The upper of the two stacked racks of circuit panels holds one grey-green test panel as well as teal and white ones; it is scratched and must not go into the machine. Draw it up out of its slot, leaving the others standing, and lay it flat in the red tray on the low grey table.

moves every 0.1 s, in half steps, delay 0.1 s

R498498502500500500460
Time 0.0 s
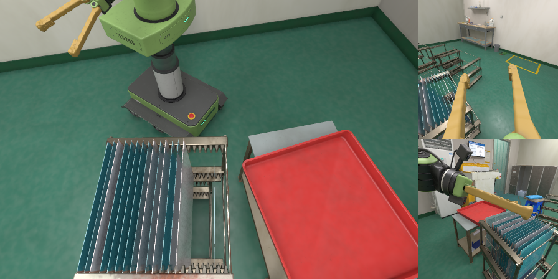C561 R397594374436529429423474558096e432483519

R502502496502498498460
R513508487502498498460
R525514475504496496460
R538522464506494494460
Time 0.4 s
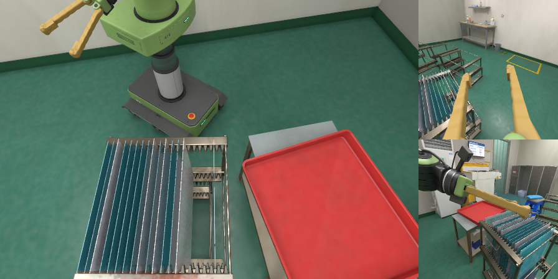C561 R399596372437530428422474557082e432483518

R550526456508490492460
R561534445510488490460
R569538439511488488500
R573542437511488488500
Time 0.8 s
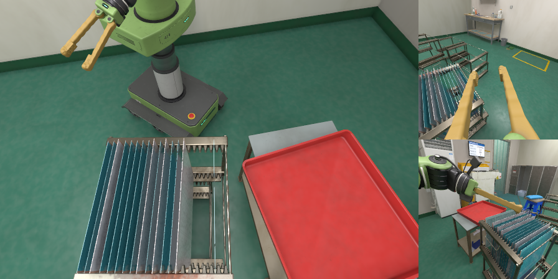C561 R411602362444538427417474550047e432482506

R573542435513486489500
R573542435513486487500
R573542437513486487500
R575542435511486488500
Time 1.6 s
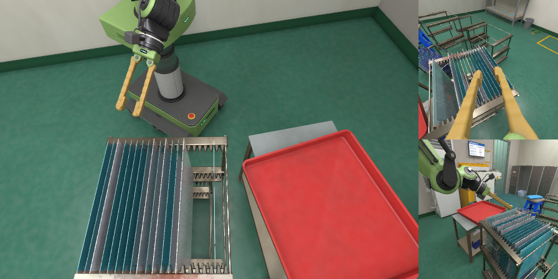C561 R444621335464557426407481530029e440485474

R573544435511488488500
R573544437511488488500
R573546437509486488500
R573546439509486488500
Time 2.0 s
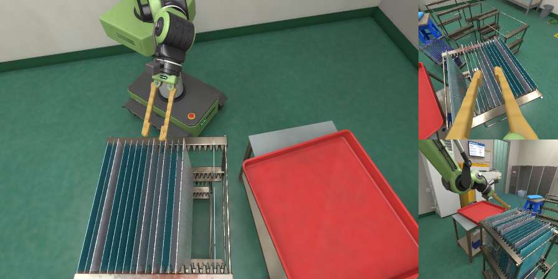C561 R461631321475565428403486521029e446490459

R573546439508488490500
R573548439508488490500
R571550439508488490500
R569550439508488490500
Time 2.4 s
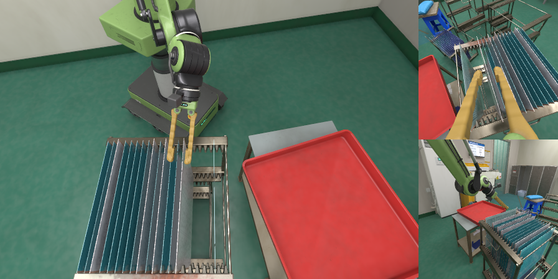C561 R477642308486570430401491512029e452497445

R569552441508488490500
R565552445506488490500
R556548453506490492500
R546542462504492494500
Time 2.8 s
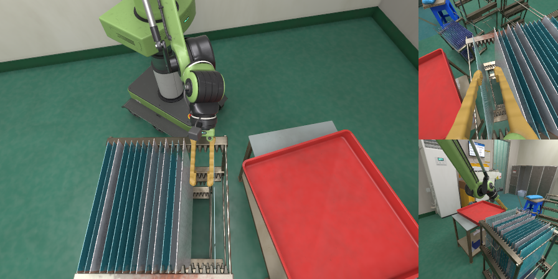C561 R492654295495575434400497504029e459507431

R533532474502496494500
R521522481502498496500
R510512490502498498500
R502504496
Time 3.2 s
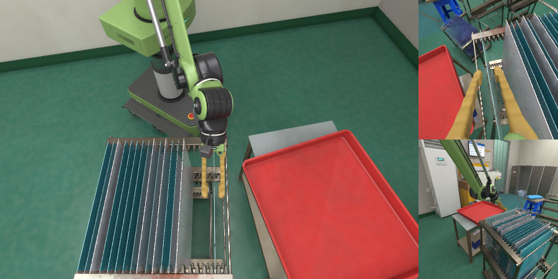C561 R499661290499576436400499501029e462514423

hold
hold
hold
hold
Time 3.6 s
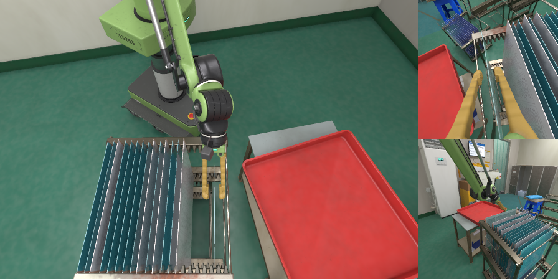C561 R499661290499577436400500501029e463515423

hold
R496496502
hold
hold
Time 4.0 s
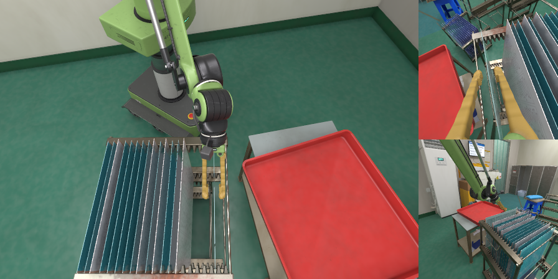C561 R498661290499577436400500501029e462515423

hold
hold
R498508500e515532483
R498526500e515548483
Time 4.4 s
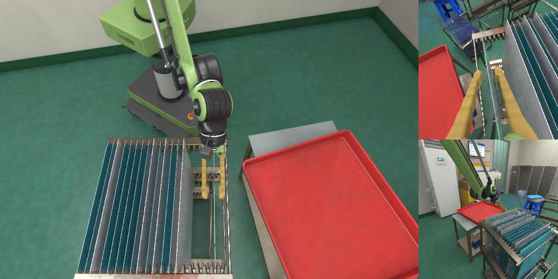C561 R498661290499577436400500501029e462514423

R498542500e515562481
R500546502e515566479
R500546502e515566481
R498540502e515562483
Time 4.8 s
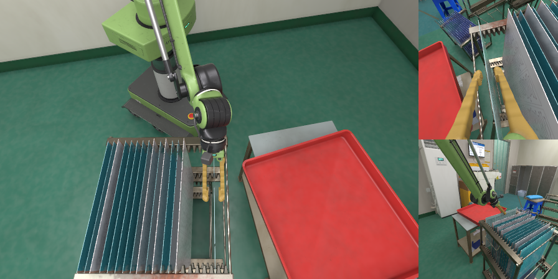C561 R498670290499577436400500500029e463522422

R498526500e511554488
hold
R498498502
hold
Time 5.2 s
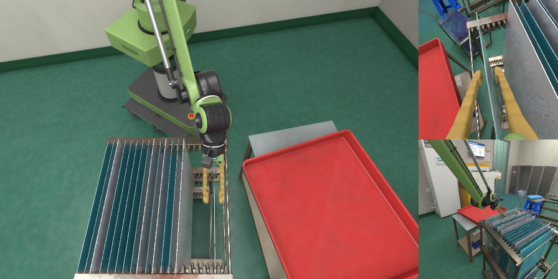C561 R498675290499577436400500501029e462529423

hold
hold
R498498500500500500471
hold
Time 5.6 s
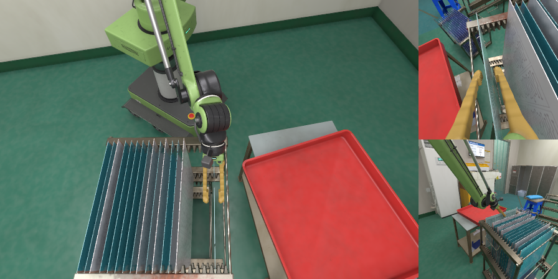C561 R498675290499577436400500501029e462529423

hold
hold
hold
hold
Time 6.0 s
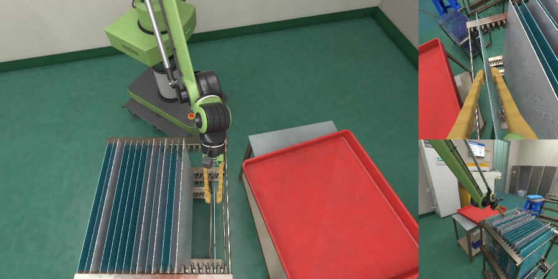C561 R498675290499577436400500501009e462529423

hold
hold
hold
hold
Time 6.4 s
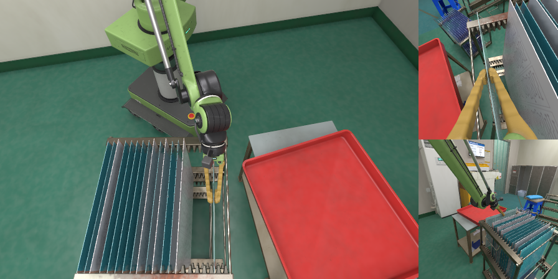C561 R499675290499577436400500500001e462529423

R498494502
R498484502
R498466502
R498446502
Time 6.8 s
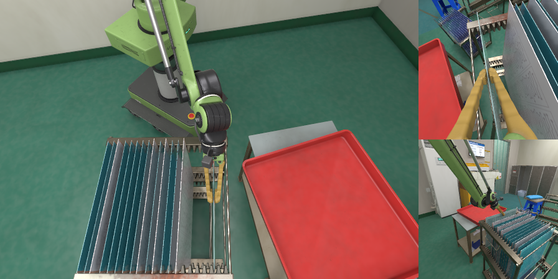C561 R498673290499577436400500501002e462529424

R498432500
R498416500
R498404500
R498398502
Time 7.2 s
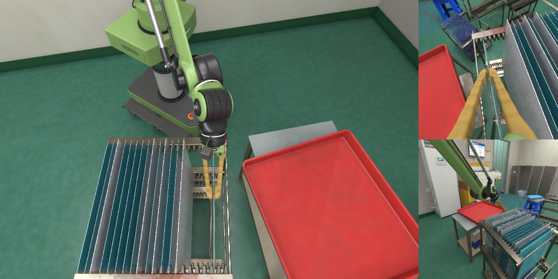C561 R498658290499577436400499501000e459522431

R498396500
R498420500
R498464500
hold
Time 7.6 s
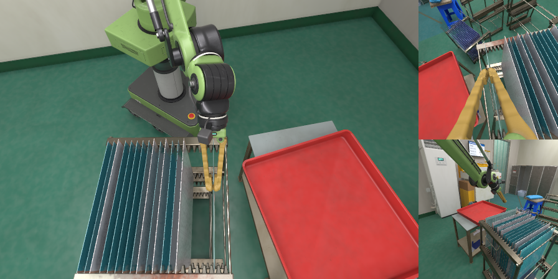C561 R498640290499577436400500501000e455514442

hold
hold
R498516502500500500521
R498536502
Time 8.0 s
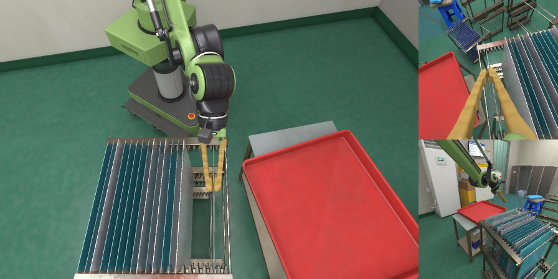C561 R498640290499577436400500501000e455514443

R500562500
R500580500
R500588500
R500584500500500498500
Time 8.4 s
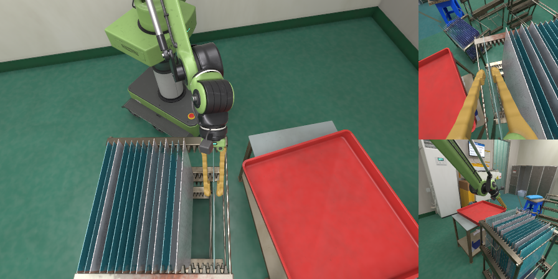C561 R499655290499576435400500501019e458518436

R498574502
R498564502
R498550502
R498538500502500500479
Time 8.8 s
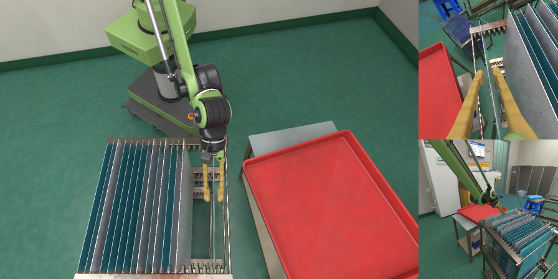C561 R499671290500576435400500501021e461526426

R498520500
R500508500
R500500502500500500500
hold
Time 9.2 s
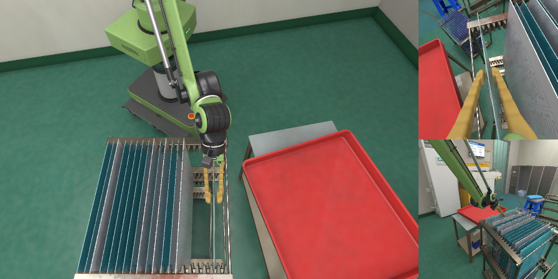C561 R499675290500577436400500501011e462529423

hold
hold
hold
hold
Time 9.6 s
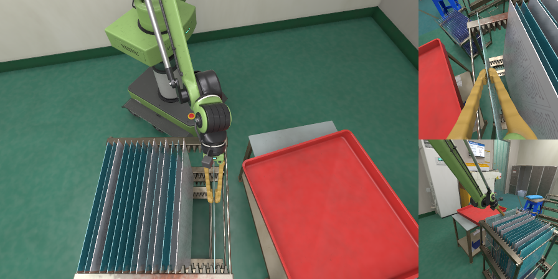C561 R499675290500576435400500501001e462529423

R498484500
R498470500
R498450502
R498432502
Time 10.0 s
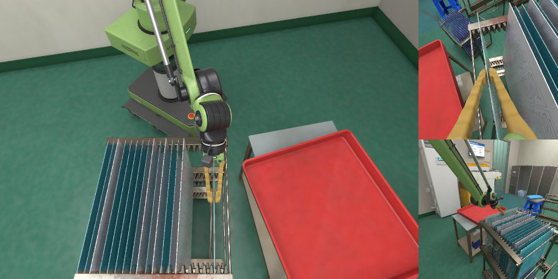C561 R499672290500577436400500501001e462528424

R498412502
R498402502
R498396502
R498392502
